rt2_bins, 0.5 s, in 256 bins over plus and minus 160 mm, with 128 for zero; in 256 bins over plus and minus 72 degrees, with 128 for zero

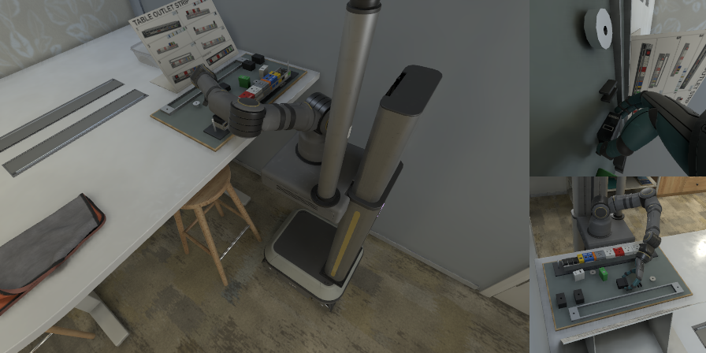R 539 -29 1026, -11 -71 -70, 99 -15 0, 57, tips 13 5 104, 18 74 106, 3 74 106. Base. Camera -219 618 1607, 42 -48 -77, -80 -59 -6

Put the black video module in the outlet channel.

0 128 128 127 128 128 128 73 128 128 128 128 128 128 128 128 128 128 128 128
